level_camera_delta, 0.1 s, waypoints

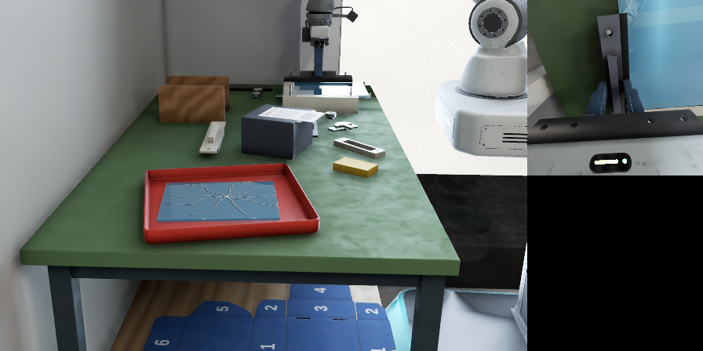R 149 333 1739, 1 100 -1, -5 -1 -100, 25. Base. Camera 402, 0 34 94, 100 0 0

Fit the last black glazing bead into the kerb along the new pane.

R500500500501500500505 B500500500
